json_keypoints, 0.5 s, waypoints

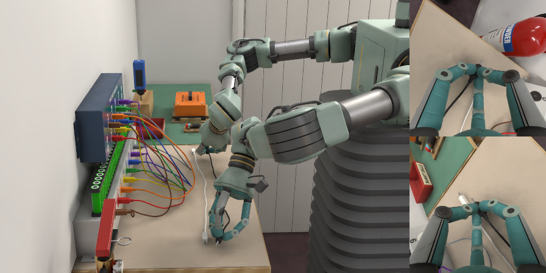R 510 -218 35, 19 -64 -74, -21 71 -67, 5, tips 0 -7 143, 12 4 145, -11 4 145. L 495 261 35, 33 58 -75, 37 65 67, 5, tips 0 7 143, 12 -4 145, -11 -4 145. Base. Camera 549 1194 635, -2 -93 -37, -100 2 0
{"right": {"points": [486.6, -140.4, 123.9, 512.6, -226.8, 43.7, 507.2, -208.8, 26.7], "thumb": [0.0, -7.5, 143.0], "index": [11.5, 4.3, 145.0], "middle": [-11.5, 4.4, 144.8]}, "left": {"points": [455.2, 191.8, 124.6, 499.2, 269.4, 43.3, 489.9, 253.1, 26.6], "thumb": [0.0, 6.8, 143.4], "index": [12.2, -4.3, 145.2], "middle": [-11.0, -4.4, 144.8]}, "base": [0.0, 0.0, 0.000]}

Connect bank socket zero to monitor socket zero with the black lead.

{"right": {"points": [460.8, -136.4, 143.2, 510.7, -209.5, 61.5, 502.5, -197.2, 48.0], "thumb": [0.0, -6.0, 141.8], "index": [-2.2, 2.8, 138.8], "middle": [0.9, 1.3, 138.7]}, "left": {"points": [442.2, 197.8, 138.4, 504.7, 260.8, 57.0, 494.5, 250.3, 43.5], "thumb": [0.0, 5.2, 142.5], "index": [-3.8, -3.3, 137.2], "middle": [1.8, -1.3, 138.0]}, "base": [0.3, 0.0, 0.001]}
